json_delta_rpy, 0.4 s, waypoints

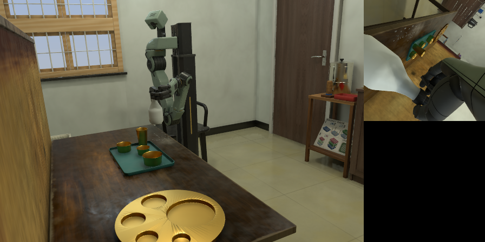R 197 423 932, 100 -5 -7, 4 98 -20, 40, tips 20 24 148, 31 88 150, 8 78 149, -14 51 70. Base. Camera 482 2033 1185, -26 -93 -25, -96 28 -5

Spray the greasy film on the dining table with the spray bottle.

{"arm": {"position": {"x": -0.2, "y": -0.1, "z": 0.7}, "rotation": {"roll": -0.2, "pitch": 0.1, "yaw": 0.0}, "grip": 0.09, "thumb": {"thumb_x": 0.0, "thumb_y": 29.7, "thumb_z": -7.5}, "index": {"index_x": -1.2, "index_y": -18.6, "index_z": -3.8}, "middle": {"middle_x": -0.8, "middle_y": -14.7, "middle_z": -4.1}, "ring": {"ring_x": 0.0, "ring_y": 0.5, "ring_z": -1.5}}, "base": {"forward": 0.1, "left": 0.0, "turn_left": 0.0}}
